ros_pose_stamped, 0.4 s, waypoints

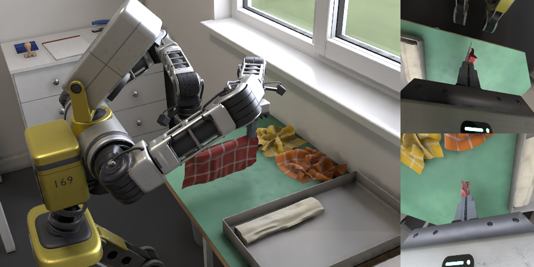R 490 -31 157, -4 0 -100, 1 -100 0, 2. L 291 -35 159, 0 0 -100, -1 100 0, 2. Base. Camera -143 -1078 875, 35 79 -50, 90 -43 -5
right_pose: {position: {x: 0.4895, y: -0.0308, z: 0.1572}, orientation: {x: -1.000, y: -0.004, z: 0.019, w: 0.000}}
right_gripper: {position: 0.0024}
left_pose: {position: {x: 0.2911, y: -0.0346, z: 0.1590}, orientation: {x: 0.003, y: -1.000, z: -0.001, w: 0.002}}
left_gripper: {position: 0.0024}
base: {forward: 0.0000, left: 0.0000, turn_left: 0.000}

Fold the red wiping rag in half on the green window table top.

right_pose: {position: {x: 0.4895, y: -0.0712, z: 0.1580}, orientation: {x: -1.000, y: -0.014, z: 0.000, w: 0.001}}
right_gripper: {position: 0.0000}
left_pose: {position: {x: 0.2907, y: -0.0719, z: 0.1593}, orientation: {x: 0.014, y: -1.000, z: 0.000, w: 0.001}}
left_gripper: {position: 0.0000}
base: {forward: -0.0007, left: 0.0000, turn_left: 0.000}
